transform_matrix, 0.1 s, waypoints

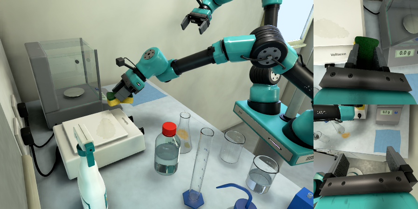R 493 -263 358, 68 42 -61, 54 -84 3, 94. L 886 -6 162, 76 9 -64, 11 -99 0, 35. Camera 939 715 543, -24 -83 -51, -97 25 4
right matrix: 0.499 0.543 0.675 0.493 0.350 -0.840 0.415 -0.263 0.792 0.029 -0.609 0.358; gripper: 0.094
left matrix: 0.637 0.113 0.762 0.886 0.074 -0.994 0.086 -0.006 0.767 0.002 -0.642 0.162; gripper: 0.035

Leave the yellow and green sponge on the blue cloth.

right matrix: 0.500 0.542 0.675 0.494 0.350 -0.840 0.415 -0.263 0.792 0.029 -0.609 0.358
left matrix: 0.640 0.107 0.761 0.861 0.069 -0.994 0.082 -0.049 0.765 0.000 -0.644 0.155; gripper: 0.033
